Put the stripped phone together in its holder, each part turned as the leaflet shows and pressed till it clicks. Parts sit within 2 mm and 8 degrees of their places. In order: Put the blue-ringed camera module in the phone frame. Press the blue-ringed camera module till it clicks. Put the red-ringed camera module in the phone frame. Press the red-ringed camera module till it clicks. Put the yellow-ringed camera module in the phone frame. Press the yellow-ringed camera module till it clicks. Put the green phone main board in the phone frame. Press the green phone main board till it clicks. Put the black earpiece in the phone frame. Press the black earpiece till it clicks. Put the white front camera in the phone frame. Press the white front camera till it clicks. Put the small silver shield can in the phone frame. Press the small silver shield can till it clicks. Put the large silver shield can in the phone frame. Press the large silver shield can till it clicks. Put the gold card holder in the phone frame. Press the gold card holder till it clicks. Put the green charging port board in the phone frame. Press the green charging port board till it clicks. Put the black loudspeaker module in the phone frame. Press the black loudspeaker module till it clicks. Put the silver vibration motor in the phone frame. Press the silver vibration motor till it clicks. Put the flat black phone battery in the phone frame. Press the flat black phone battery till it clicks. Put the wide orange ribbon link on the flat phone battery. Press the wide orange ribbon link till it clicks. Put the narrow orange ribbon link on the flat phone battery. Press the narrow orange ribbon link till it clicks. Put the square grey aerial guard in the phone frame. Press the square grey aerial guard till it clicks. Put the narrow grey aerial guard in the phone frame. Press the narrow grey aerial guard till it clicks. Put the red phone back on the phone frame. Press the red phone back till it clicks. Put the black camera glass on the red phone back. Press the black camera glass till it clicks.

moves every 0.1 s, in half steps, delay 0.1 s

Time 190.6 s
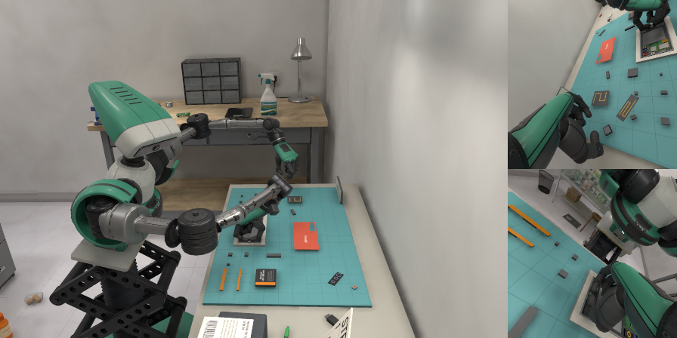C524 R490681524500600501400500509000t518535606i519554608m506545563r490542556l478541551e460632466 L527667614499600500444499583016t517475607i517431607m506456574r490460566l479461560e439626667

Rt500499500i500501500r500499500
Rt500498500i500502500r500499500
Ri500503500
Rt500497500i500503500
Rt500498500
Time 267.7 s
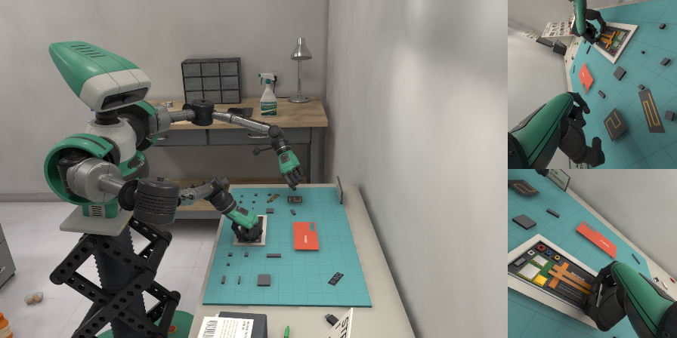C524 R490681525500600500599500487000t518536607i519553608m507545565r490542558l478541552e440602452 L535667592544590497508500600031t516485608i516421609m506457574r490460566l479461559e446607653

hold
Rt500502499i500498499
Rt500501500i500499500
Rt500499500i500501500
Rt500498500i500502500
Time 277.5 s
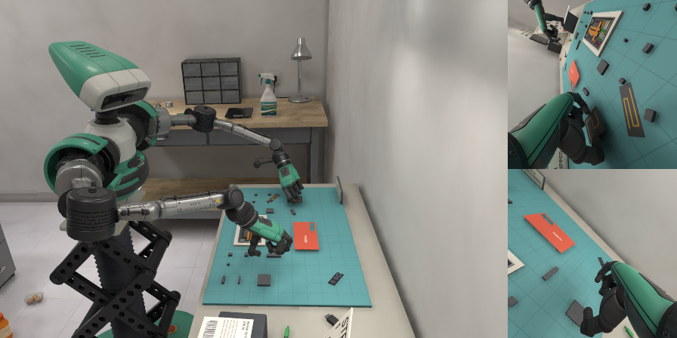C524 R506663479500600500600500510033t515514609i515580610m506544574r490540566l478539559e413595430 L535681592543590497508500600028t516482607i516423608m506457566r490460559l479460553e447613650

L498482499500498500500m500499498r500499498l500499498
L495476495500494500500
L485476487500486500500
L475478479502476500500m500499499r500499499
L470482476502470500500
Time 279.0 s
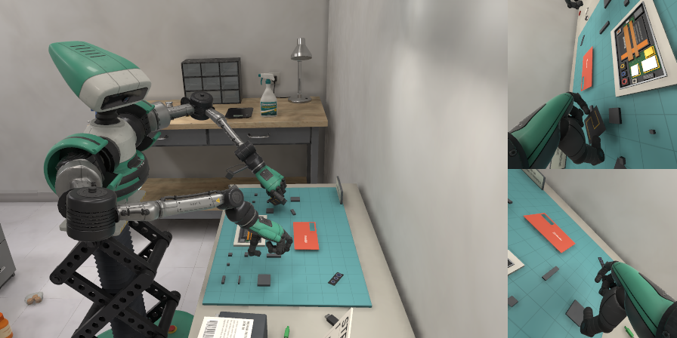C524 R506663479500600500600500510033t515514609i515580610m506544574r490540566l478539559e413596430 L515674576535590525443499582029t516483607i516423608m506455563r489457556l478458551e446600653

L471500472500468500500
L469498474500466500500
L469498474500466500500
L469500472500468500500
L471500472500468500500
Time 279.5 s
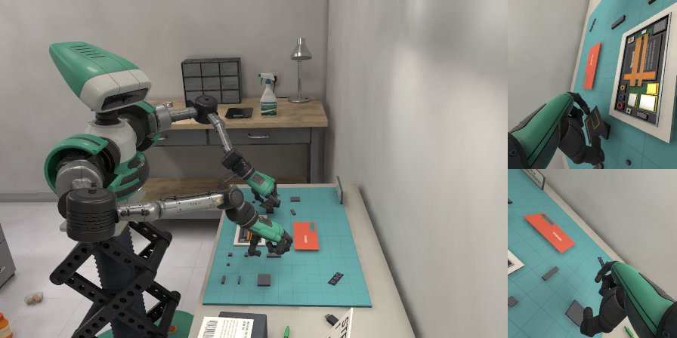C524 R506663479500600500600500510033t515514609i515580610m506544574r490540566l478539559e413596430 L507673569526590534421500561029t516483607i516423608m506455563r489457556l478458551e452603645

L471500472500468500500
L469500472500468500500e525504451
L469502474502468501500
L471502474502468501500
L471504474500468500500
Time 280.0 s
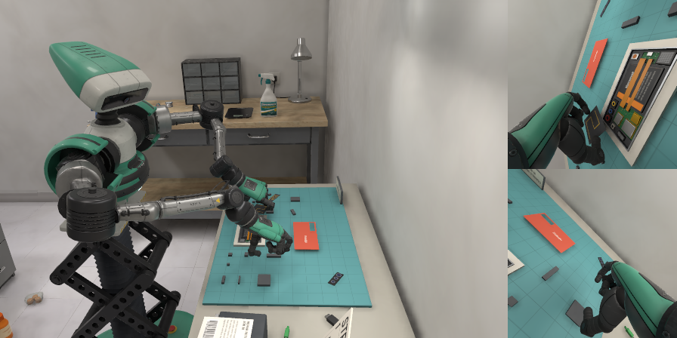C524 R506663479500600500600500510033t515514609i515580610m506544574r490540566l478539559e413596430 L498674562514590541406499534029t516482607i516423608m506455563r489457556l478458551e458606632

L469506474500468500500
L474508475500472500500
L476510479500476502500
L484512485502482500500
L490514492502488500500
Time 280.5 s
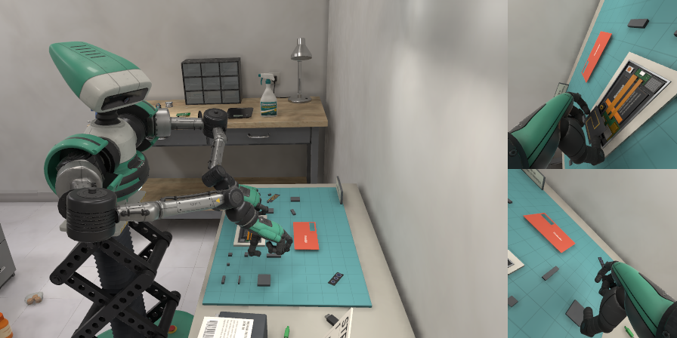C524 R506663479500600500600500510033t515514609i515580610m506544574r490540566l478539559e413596430 L491676556503590543400499509028t516482607i516423608m506455563r489457556l478458551e461611620

L495512497
L498508500
hold
L500502500
hold
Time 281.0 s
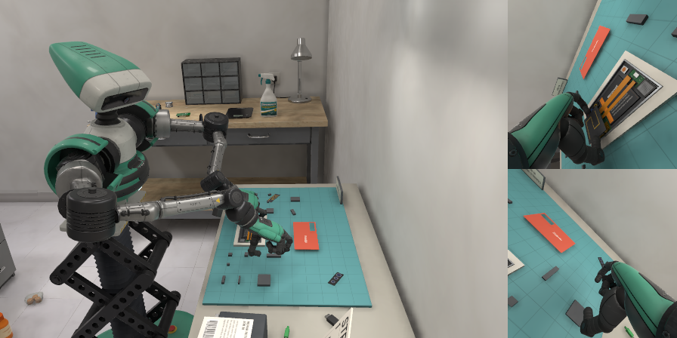C524 R506663480500600500600500510033t515514609i515580610m506544574r490540566l478539559e413596430 L490678556502590543400499505028t516482607i516423608m506455563r489457556l478458551e461612619

hold
hold
L500500500498500500500
L499502502494500499500e498494511
L499506504492500500500
L501506504
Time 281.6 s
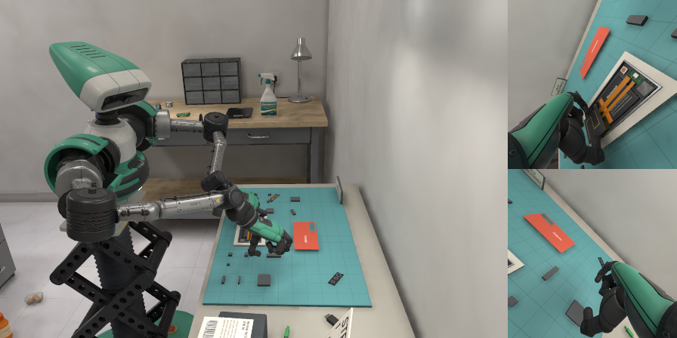C524 R506663479500600500600500510033t515514609i515580610m506544574r490540566l478539559e413596430 L490679556502591541400500505028t516482607i516423608m506455563r489457556l478458551e461612621

L500508500498500500500
hold
hold
Lt501492498i500504500r500499500
Lt501492498
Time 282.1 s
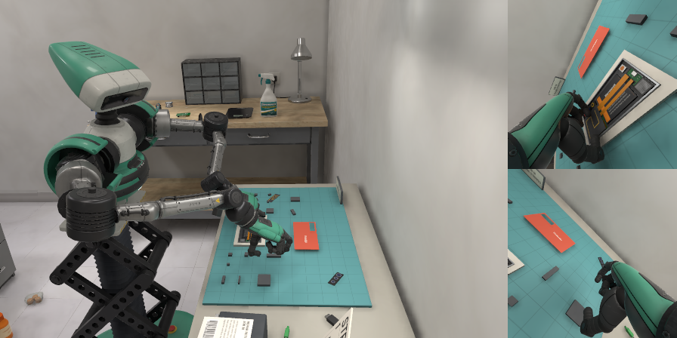C524 R505663479500600500600500510033t515514609i515580610m506544574r490540566l478539559e413596430 L490680556501592540400499505022t516480606i517432605m506455563r489457556l478458551e461613621

Lt501492498i500502500
hold
hold
hold
L498498500t500508502i499493502m500502511r501503510l501503509
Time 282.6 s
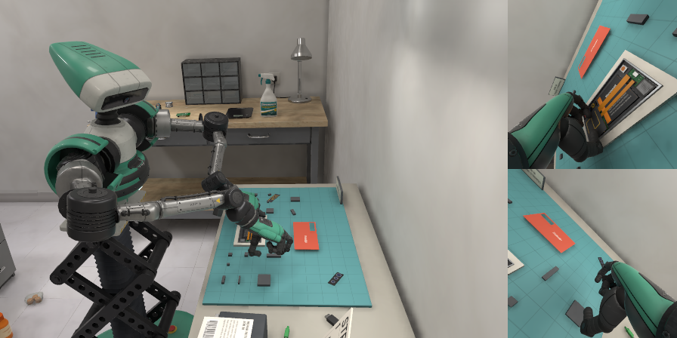C524 R506663479500600500600500510033t515514609i515580610m506544574r490540566l478539559e413596430 L490680556501592539400499505012t517472604i518434605m506455563r490457556l478458551e461613621

hold
Lm500501508
L500498500t500496501i500504501
L500494500t500495500
L499492502494500499500
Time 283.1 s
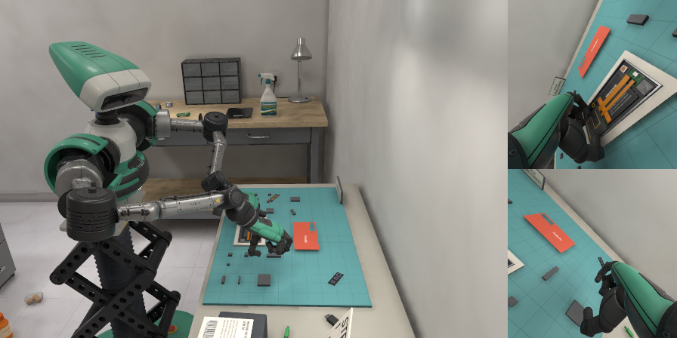C524 R506663479500600500600500510033t515514609i515580610m506544574r490540566l478539559e413596430 L490680556501592539400499505018t517476607i517430608m507457574r491460566l479461560e461612621

L499494504480500501500t500501499
L501498504469502501500t500499499i501503498r500500499l500500499
L501500506465502500500t500499500i500501500r499500500l500500499
L501500506463500501500t499500500i500502500
L499500506463500501500t500500501i500499501l500500501
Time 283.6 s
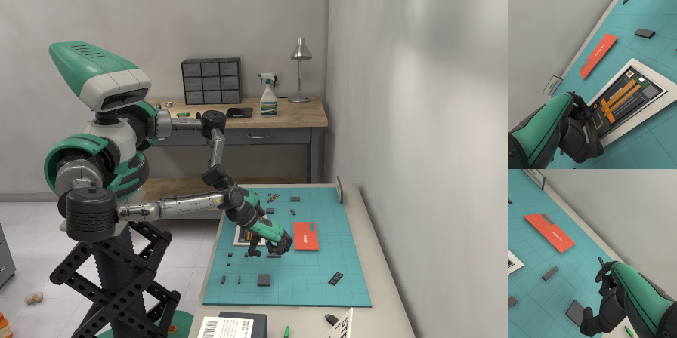C524 R506663480500600500600500510033t515514609i515580610m506544574r490540566l478539559e413596430 L490679556502598517400501506013t517474606i517434607m507457574r490460566l479461559e456614634

L499500504469500499500t500499500
L499500502484500500500i500499500
hold
hold
L502504500500496502500
